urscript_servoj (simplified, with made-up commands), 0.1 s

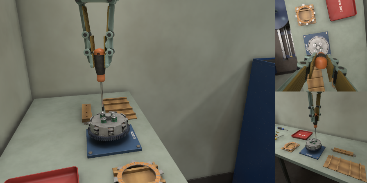R joints 1 33 96 0 51 -113, 818 -16 277, 0 0 -100, 92 38 0, 31. Torso joints 153. Base. Camera 429 524 395, 42 -85 -32, -90 -44 0
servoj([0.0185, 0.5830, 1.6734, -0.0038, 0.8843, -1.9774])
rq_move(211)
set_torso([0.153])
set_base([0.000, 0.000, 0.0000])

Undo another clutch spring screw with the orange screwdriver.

servoj([0.0171, 0.5847, 1.6698, -0.0033, 0.8871, -1.6193])
rq_move(224)
set_base([0.000, 0.000, 0.0001])
